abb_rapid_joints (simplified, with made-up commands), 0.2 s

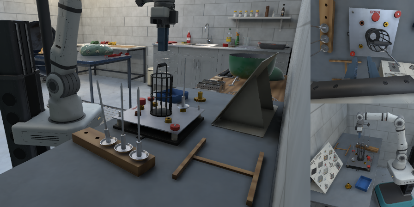R joints 20 10 84 0 86 -4, 510 -165 293, 0 -1 -100, 28 96 -1, 22. Torso joints 377. Base. Camera 565 -950 356, -9 94 -31, 99 10 1
MoveAbsJ [20.0,10.1,83.6,-0.4,86.2,-3.9], v10, fine, tool0;
g_MoveTo 22.5;
Set_torso [376.8];
Set_base [0.0,0.0,0.0];

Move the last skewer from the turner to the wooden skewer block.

MoveAbsJ [12.8,14.1,78.2,0.0,87.6,3.2], v400, fine, tool0;
